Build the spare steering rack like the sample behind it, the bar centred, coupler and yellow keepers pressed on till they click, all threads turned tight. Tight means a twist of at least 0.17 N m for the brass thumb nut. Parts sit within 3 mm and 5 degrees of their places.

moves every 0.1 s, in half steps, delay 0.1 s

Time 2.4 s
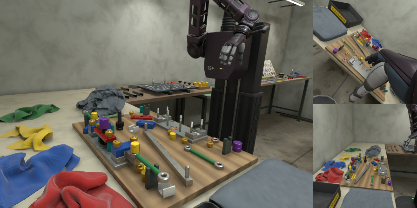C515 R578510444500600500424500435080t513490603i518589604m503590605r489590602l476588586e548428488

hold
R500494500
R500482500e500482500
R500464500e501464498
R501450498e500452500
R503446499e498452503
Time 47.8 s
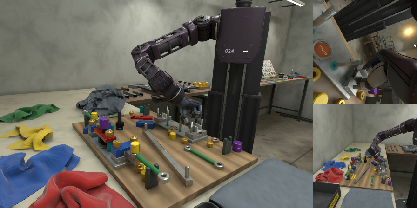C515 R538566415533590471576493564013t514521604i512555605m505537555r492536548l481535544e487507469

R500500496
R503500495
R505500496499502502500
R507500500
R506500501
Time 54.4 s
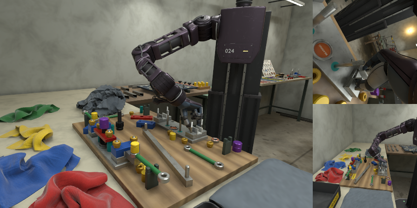C515 R538567415531591472576494564019t513517604i512559605m505537553r492536547l481535543e487507468

hold
Rt499494500
Rt498496500
hold
Rt499500500
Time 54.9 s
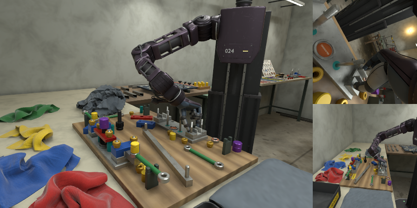C515 R537567415531591472577494564024t513511604i512559605m505537553r492536547l481535543e487507468

Rt499501500
R503502499t498502500
Rt498503500
Rt498504500
Rt499505500
hold
R506500499t499506499
R506490499t499506499
R504472500t499507499
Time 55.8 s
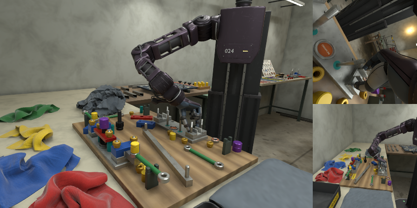C515 R537567414531591472577494564023t513512605i512559605m505537553r492536547l481535543e487507468

R504466500
R504476500t497506499
R504490500
Rt497501500
Rt498500500
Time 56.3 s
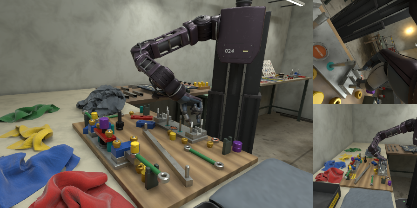C515 R537562414531591472577494564016t513520603i512559605m505537553r492536547l481535543e486505468

Rt500496501
Rt500493501i500505501m500499504
Rt500485502i502515502m499498519r500499501
Rt499478501i503524500m499514542r500499504l500499502
Rt498474499i504523498m500544547r500497504
Rt498479497i504515497m501553532r500499505l501499505
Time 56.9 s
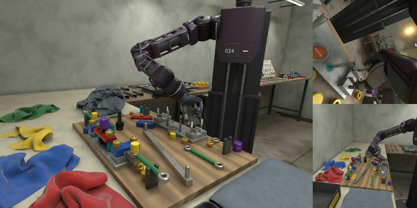C515 R537562415531591472577494564042t514504606i515579607m504539585r492535550l481534544e486505469

Ri505507498l501499503
Rt500496499m500535501r500501503
Rr500500502l500500501
Rm500505499l500500501
R499492502t500516501i500490500m500486500l500500502
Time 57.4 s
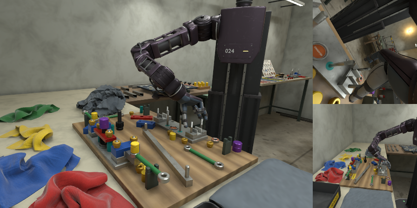C515 R538562414531591472576494564080t513489603i520587605m505594604r492534555l482533548e486505468

R500472500t500512501i500488500m500484501e491480499
R507456497502498501500t500514501i500489500m500487501e488466488
R516452493506492506500t500511500i500490500m500487501e493460470
R528470489511482513500t500511500i500494500m500488500e506466445
R542502481515472521500t500505500m500490500e527472406
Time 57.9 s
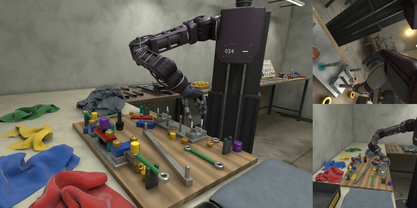C515 R539555414530592475574494567052t513508605i520572606m505573606r492534555l482533550e485500466

R552530476518464528500t500504500i500496500e549476382
R556542473519462530500i500498500m500499500e567480375
R557544476515462533500i500497500m500499500e581476376
R557546479512462533500t500504499i500498499m500497499e594478384
R548544483510468530500t500500499i500498500m500499500e592484406
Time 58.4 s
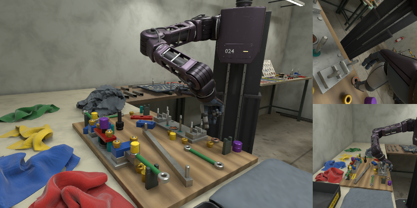C515 R551563409511599495552498585041t513513605i520567605m505566606r492534555l482533550e497494439

R532542489507480519500t500499500e574494437
R515534495504490509500m500501500e543500468
R506518499e515498491
hold
hold
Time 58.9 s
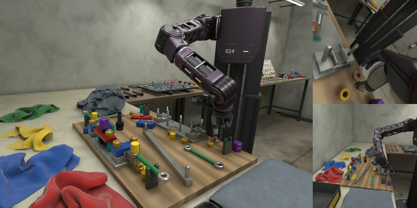C515 R556571407500600501540500591040t512513605i520565605m505565605r492534555l482533550e512492425

hold
R502514501e508500495
R502526501497502501500e511502493
R502524501e508500495
hold
